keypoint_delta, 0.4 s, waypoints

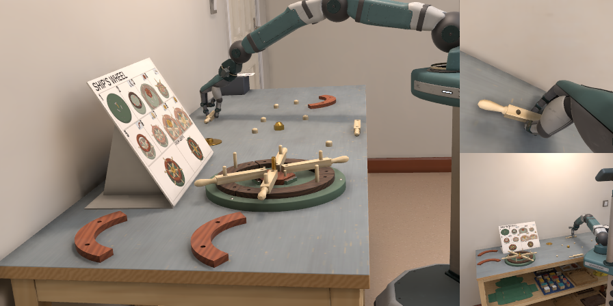R -92 401 2093, -4 100 -8, -85 0 53, 9, tips 15 28 125, 16 61 126, 7 44 74. Base. Camera 417, -2 25 97, 100 7 0

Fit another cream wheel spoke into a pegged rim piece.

R500495500492500505508500495t502517495i503483494m500500498
